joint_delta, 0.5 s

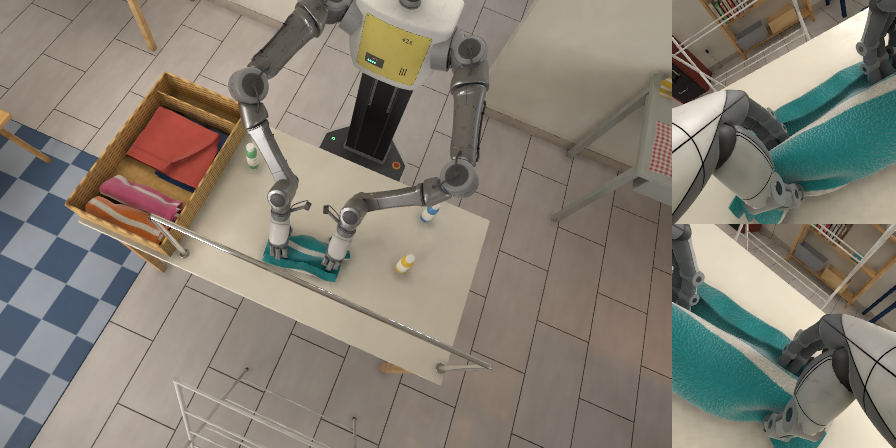R joints 77 34 -110 78 46 -30 87, 753 -82 826, -9 9 -99, 98 19 -7, 59, tips 13 14 134, 24 88 135, 6 89 135, -11 89 132. L joints 72 34 -100 86 38 -52 105, 722 73 826, -6 -11 -99, -99 -14 7, 45, tips 14 -20 134, 24 -82 135, 6 -80 135, -11 -77 131. Torso joints 777. Base. Camera 1134 121 2218, -35 -5 -93, -39 92 10

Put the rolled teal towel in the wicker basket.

R500499500499500500500483t501511499i500492500m500494500r500491499 L500499500499500500500510t499505500i500496500m500493500r499490500 B500500500
